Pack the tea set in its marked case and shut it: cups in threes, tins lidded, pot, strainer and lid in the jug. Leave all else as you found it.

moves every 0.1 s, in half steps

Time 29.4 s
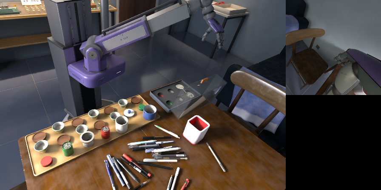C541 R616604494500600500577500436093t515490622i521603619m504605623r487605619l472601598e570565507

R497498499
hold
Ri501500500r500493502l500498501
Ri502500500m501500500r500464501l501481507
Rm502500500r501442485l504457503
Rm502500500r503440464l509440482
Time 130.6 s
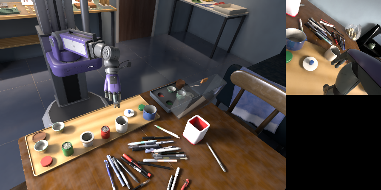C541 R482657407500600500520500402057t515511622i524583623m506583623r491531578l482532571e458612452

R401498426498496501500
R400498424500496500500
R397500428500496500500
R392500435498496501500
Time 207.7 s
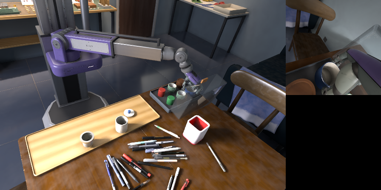C541 R592663454499600500591501460070t515504622i524590623m506589623r493528565l483531556e542615469

Rt500497500l500500510
Rl500500506
R498486501t500501500r500502507l500501508
R496468502499500498500r500502506l500501506
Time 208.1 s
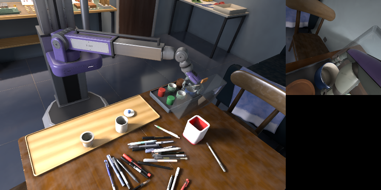C541 R592662454499600500591501460074t515503622i524592622m506591623r492530574l483531566e542615469

R493442499499502498500t500505500i500496501m500496500r500502505l500502507
R488416495t500504500i499498500m500498500l500501503
R479396484499502498500t500508500i499496501m500496500r500499498l500501500
R458390469500504500500t499500499i500499500m500499500r500499500l500500501
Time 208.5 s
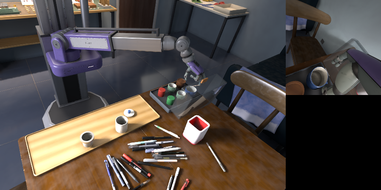C541 R590646452500600500591500458066t516508622i523589623m506589623r492532578l482532569e539601468

R435406454500504500500t499500500m500498500
R414432440500504500500t500505500i500497501m500496500r500500498l500500499
R402462428500504500500t500499500i500499500m500501500r499500500l500500501
R398482423500506500500t500503500m500498500r500500499l500500501
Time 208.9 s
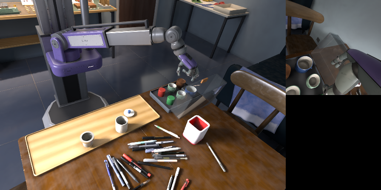C541 R571631437501600500589500455062t515510622i524586623m506586623r491531577l482532569e524588458

R395494423501506502500t500497500i500501500m500502500r500500501
R392498422501506502500
R395498423498506501500
R395498423498506501500
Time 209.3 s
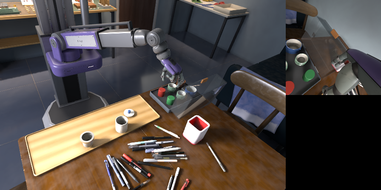C541 R548631421500600500587500451064t515508622i524587623m506587623r492531578l482532570e504588446

R393498423500506500500
R393498423500506500500
R395498423499506503500
R394498421499506503500
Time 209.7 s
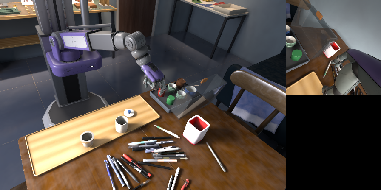C541 R525631404500600500585500447064t515508622i524587623m506587623r492531578l482532570e484589433

R395500423500506500500
R393504423
R397520426498504501500
R406544432498506501500
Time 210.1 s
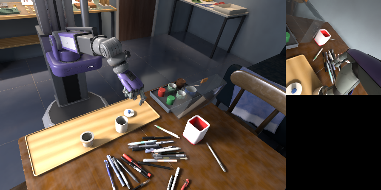C541 R506633389501600500583500445065t515508622i524587623m506587623r492531578l482532570e466591420

R427566447
R450582462501504502500
R473578482
R488560493
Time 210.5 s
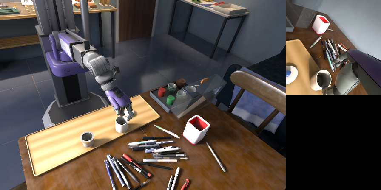C541 R494651380500600501582500443065t515508622i524587623m506587623r492531578l482532570e456604414

R495534498
R498512501
hold
hold
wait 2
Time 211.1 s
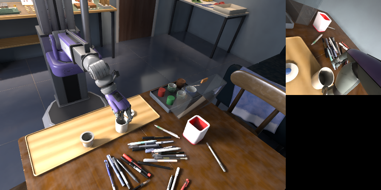C541 R494654380500600500582500443065t515508622i524587623m506587623r492531578l482532570e456608414

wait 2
R499500503
hold
R498498501
hold
R498500501
R498510501
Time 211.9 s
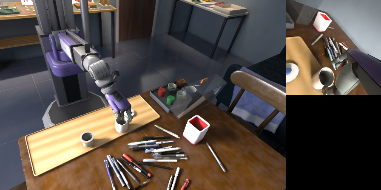C541 R494654381500600500582500443065t515508622i524587623m506587623r492531578l482532570e456609414

R497522499
R497528499
R497524499t500503500i500502500m500498500
R498514501t500506500i500499500m500495500
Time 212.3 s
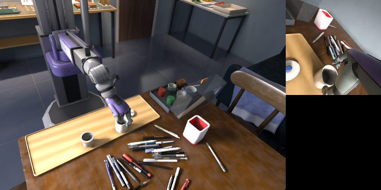C541 R494660380500600500582500443064t515508622i524587623m506587623r492531578l482532570e456613414

Ri500495500
Ri500491500m500495500
Ri500497500m500495500
Ri500502500
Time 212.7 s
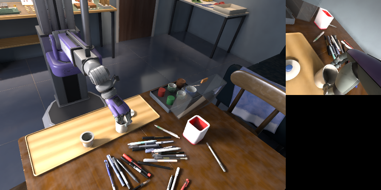C541 R494660380500600500582500443054t515512622i524582623m506581623r492531578l482532570e456614414

Rt500502499i500501500m500498499r500500499
Rt500509499i500496500m500496499r500499496l501500497
R498494501t501514498i499493500m500493499l502499496
R498480501m500493499r500499496
R501458502t501514498i499493500m500490499r500499496l502500496
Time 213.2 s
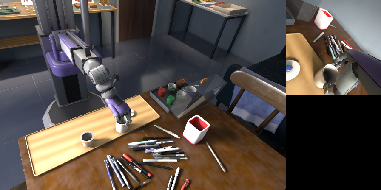C541 R494659380500600500582500443051t515515622i523581623m506581623r492530575l483531566e456613414

R508432507m500490498r500499496l501499496
R520412517r500499496l501499496
R545412536500498500500t500514497m500491498r500499496l501499496
R569424553r500499496
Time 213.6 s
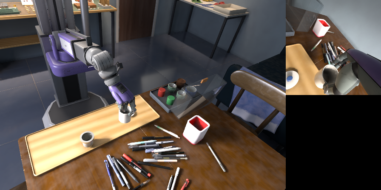C541 R499643384500600500582501443051t516514622i523580623m506580623r492529571l484530561e461599417

R588450566499498498500t500515497r500499496l500500498
R596476573499498498500r500499496l500501498
R601488577500496500500
R601494577
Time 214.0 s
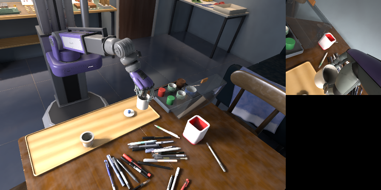C541 R520636399499600500583500444051t515514622i523580623m506580623r492528567l483530558e478593429

R601498577502496499500r500500497l500501499
R601498577
R601498577501498497500
R601498577499496498500
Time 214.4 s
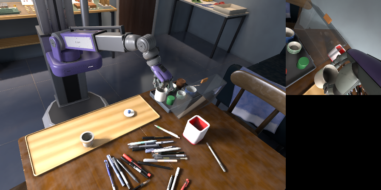C541 R542636416499600500584501446051t515514622i523580623m506580623r492528565l483531557e497593442

R600496576
R601496577501496497500
R601498577
R600498576
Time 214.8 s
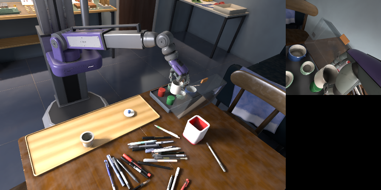C541 R564636433500600500585500448051t515514622i523580623m506580623r492528565l483531557e517592455

R601498577500498500500
R598500576500496500500
R587512568
R572524556
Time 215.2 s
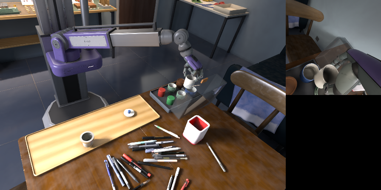C541 R586638449499600500586501449051t515514622i523580623m506580623r492528565l483531557e537593468

R545532536t499514497i500494499r500501498
R519530515
R504518504501498497500
hold
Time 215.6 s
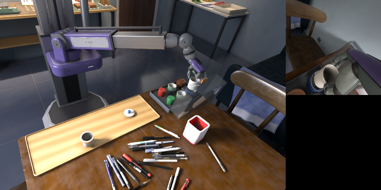C541 R593644454500600500587500450051t515514622i524580623m506580623r492528564l483531556e543599472

hold
hold
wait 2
R496494500t501514498
hold
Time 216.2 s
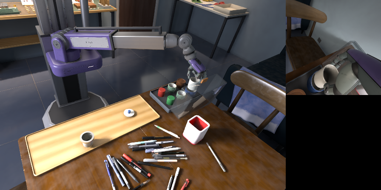C541 R592644454500600500587500450051t515514622i524580623m506580623r492529564l483531556e543599471

hold
hold
R498500501
R498504501499500503500
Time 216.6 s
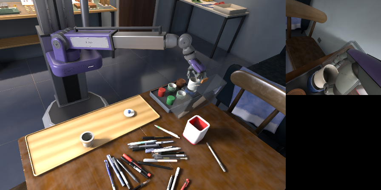C541 R592645454500600500587500450051t515514622i524580623m506580623r492529564l483531556e542599471

R498508501497500504500
R498508501
R496508502
R496508502
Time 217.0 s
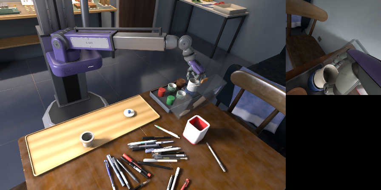C541 R592647454498600499587501450051t515514622i524580623m506580623r492529564l483531556e543601472

R498508501
R497508499
R497508499
R497508499
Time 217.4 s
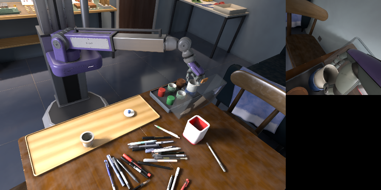C541 R592650454498600499587501450051t515514622i524580623m506580623r492529564l483531556e543603472

R498508501
R498508501
R498508501
R498506501t502514498i499494500
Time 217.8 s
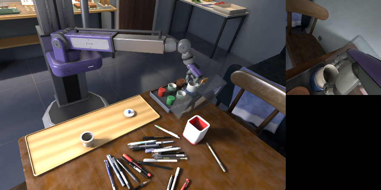C541 R592652454498600499587501450051t515514622i524580623m506580623r492529564l483531556e543605472

R497506499
R497508499
R498508501
R498508501
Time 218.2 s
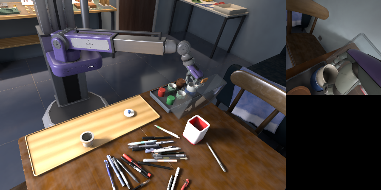C541 R592654454498600499587501450051t516514622i524580623m506580623r492529564l483531556e543607472

R498508501
R497508499
R498508501
R498508501
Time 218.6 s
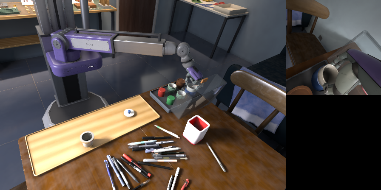C541 R592657454498600499587501450051t516514622i524580623m506580623r492529564l483531556e543609472

R498508501
R497508499
R497508499t499514497
hold
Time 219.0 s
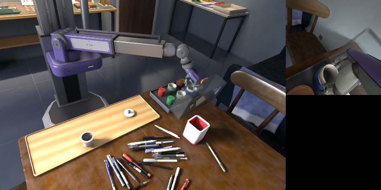C541 R592659454498600499587501450051t516514622i524580623m506580623r492529564l483531556e543611472

R496500502
hold
R498496501
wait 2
R497498499
hold
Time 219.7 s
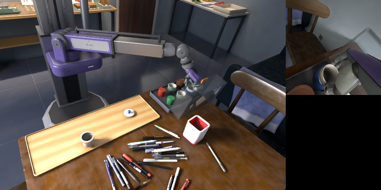C541 R592659454498600499587501450052t515514622i524581623m506581623r492529564l483531556e543612472

hold
Rt500513498
Rt500506499i500497500m500496499
Rt500500499i500501500m500501500r500500499
Rt500499500r500500499
Ri500501500r499500500
Rt500499500i500501500m500501500r499500500
Rt500499500i500502500m500502500r500500499
Rt500495500i500505500m500505500r500500501l500500502
Ri500504500r500500503l500499505
Rt500497500r499501509l500499508
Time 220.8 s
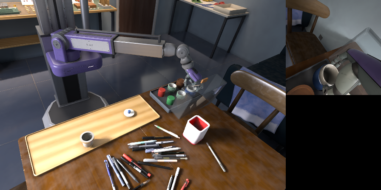C541 R592659454498600499587501450062t515509622i524586623m506586623r492528566l482531558e543612472

Rr499501507l500500506
R498486501l500500506
R497466499501500497500r500501503l501500505
R492438497503502496500t500499500i500501500m500501500r500501503l501500504
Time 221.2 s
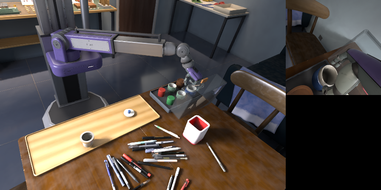C541 R592656454499600499587501450064t515508622i524587623m506587623r492530574l482530566e543609472

R485412492r500501503
R470402479500502500500r500501502l500501502
R448402463500502500500r500501502
R425422448500504500500
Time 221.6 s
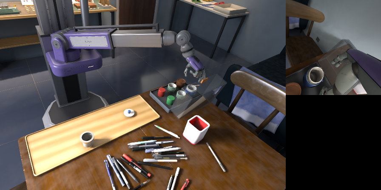C541 R586637449500600500586500449065t515507622i524588623m506588623r492531577l482531569e537593468

R407450434500504500500l500501501
R398474425500504500500l500501501
R395490423500504500500l500501501
R393496423500504500500l500501501
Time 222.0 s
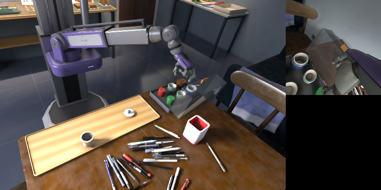C541 R565630434500600500584500446066t515507622i524588623m506588623r492531578l482532570e518587456

R393498423500506500500
R393498423
R393498423499504503500l500500501
R392498422499506503500
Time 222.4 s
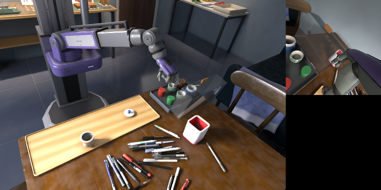C541 R543630417500600500583500444066t515507622i524588623m506588623r492531578l482532570e498588443

R393498423500506500500
R394498425500506500500
R393498423498506501500
R393498423498506501500
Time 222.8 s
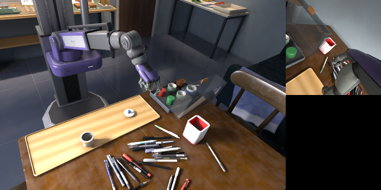C541 R523630403501600500580500440066t515507622i524588623m506588623r492531578l482532571e478588431

R393498423501506502500
R393498423501506502500
R393498423498504501500
R396498424498504501500
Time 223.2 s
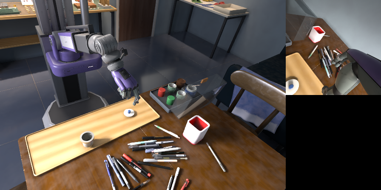C541 R497630384500600500578500437066t515507622i524588623m506588623r492531578l482532571e459588418

R392498422498506501500
R393504423
R394512425501504502500
R404534432501504502500
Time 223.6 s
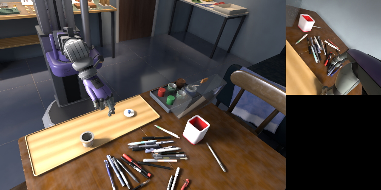C541 R475631367500600500576500435066t515507622i524588623m506588623r492531578l482532571e441589404

R416562439498504501500
R438582457498504501500
R463590474
R480580487500502500500
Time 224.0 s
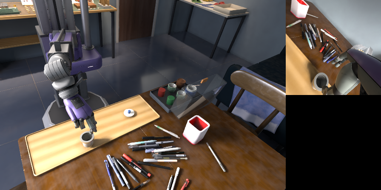C541 R462645358500600500574500433066t515507622i524588623m506588623r492531578l482532571e430603396

R492558497500502500500
R496532500
R498512501
hold
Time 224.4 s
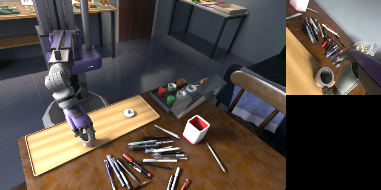C541 R460657356500600501574500432066t515507622i524588623m506588623r492531578l482532571e429611396

hold
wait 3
R501498502
hold
hold
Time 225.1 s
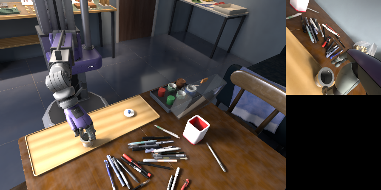C541 R460657357500600500574500432066t515507622i524588623m506588623r492531578l482532571e429610396

R498502501
R498512501
R498522501
R499528503
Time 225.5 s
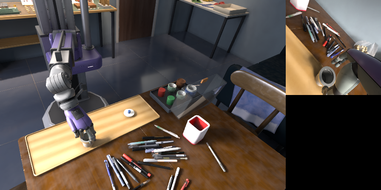C541 R460659357500600500574500432066t515507622i524588623m506588623r492531578l482532571e429613396

R499528503t500501500i500497500m500498500
R498516501t500505500i500494500m500495500
Rt500508500i500494500
Rt500504500i500494500m500495500
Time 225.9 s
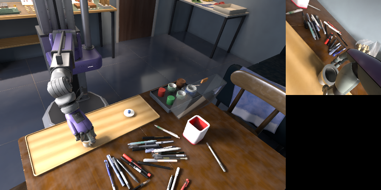C541 R460663357500600500574500432059t515510622i524583623m506584623r492531578l482532571e429616396

Rt500502500i500495500m500495500
Rt500498500i500498500m500499500
Rt500506499i499497500m500498499r500499497l501500498
Rt501513498i499495500m500495499r500499496l502499496
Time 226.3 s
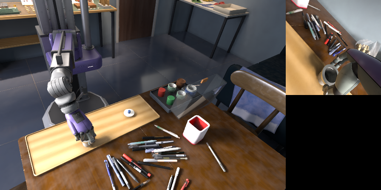C541 R460663357500600500574500432054t515512622i524580623m506581623r492531578l482532570e429616396

R500496500t501514498i499494500m500494499r500499496
R501480502t501513498i499490499m500491498r500499496l502499496
R502460504t501514498i499489499r500499496l501499496
R509432509m500491499r500499496l501499496
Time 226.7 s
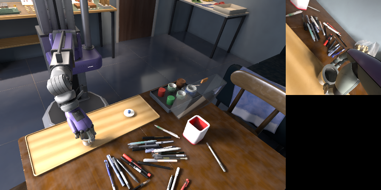C541 R460659357500600500574500432051t515514622i524579623m506580622r492530573l483531565e430613396

R521412516r500499496l501499496
R544412534500498500500m500493499r500499496l501500497
R568426551i499491500r500499496l501500497
R586450565500498500500r500499496
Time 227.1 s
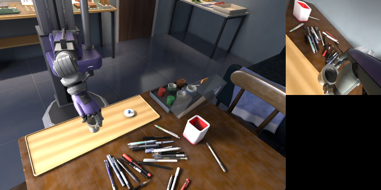C541 R470642364500600500574500433051t515513622i524579623m506579623r492529569l484530560e437598402

R596474573500498500500r500499496l500501498
R602490575
R602496575499496498500
R600498576r500501498l500500499
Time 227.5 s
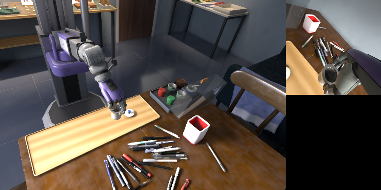C541 R488639377499600500575500434051t515513622i524579623m506579623r492528566l483531558e455596415

R600498576502496499500
R602498575
R602498575r499501498
R600498576499496498500
